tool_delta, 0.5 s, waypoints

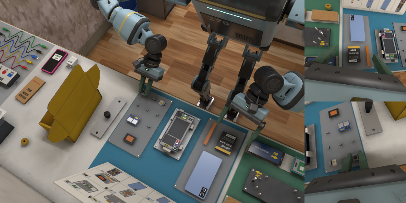R -139 948 582, -33 79 -52, -84 0 54, 19. L 190 875 357, -44 77 -47, -73 0 68, 110. Base. Camera 1836, -10 87 49, 99 11 0

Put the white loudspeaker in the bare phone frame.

R525455476469500541499 L500500500499500501500 B500500500
